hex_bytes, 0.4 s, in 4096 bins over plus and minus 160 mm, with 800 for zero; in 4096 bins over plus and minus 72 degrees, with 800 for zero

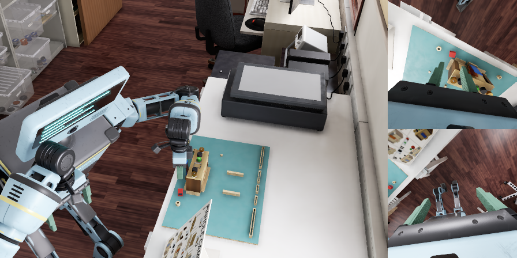R -326 924 732, 0 100 0, -62 0 -79, 110. L -36 1121 1081, 0 100 1, -1 -1 100, 39. Base. Camera 1257, 1 65 76, 100 -1 0

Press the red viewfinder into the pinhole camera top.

8008008008008008000008027FE894800800800A53800800800
